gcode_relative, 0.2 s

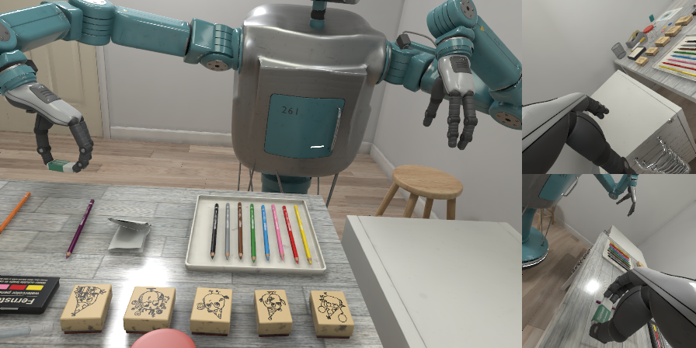R 538 -490 74, 3 2 -100, 27 96 3, 49, tips 15 12 125, 21 76 125, 4 76 125. L 510 200 167, 0 0 -100, -100 0 0, 96, tips 15 12 123, 21 -106 124, 4 -106 125. Camera 1203 -201 380, -90 9 -42, 5 99 9

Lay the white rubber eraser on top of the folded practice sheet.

T1 G91 G1 X11.6 Y9.6 Z2.6 A0.6 B-0.6 C-8.2 S34.0
